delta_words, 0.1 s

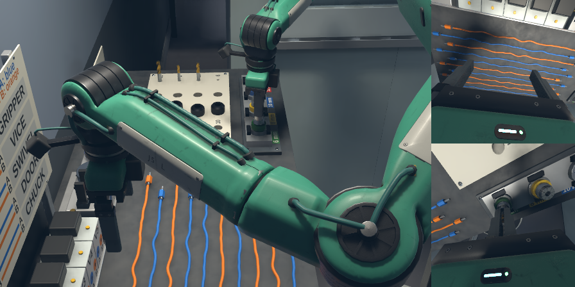R 90 721 1134, 0 100 1, 26 -1 97, 5. L -157 559 595, 0 100 0, 1 0 100, 110. Base. Camera 1676, -1 59 81, 100 2 0

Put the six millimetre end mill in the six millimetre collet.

R right 0 tipaway 0 open 12 L right 0 B500500500
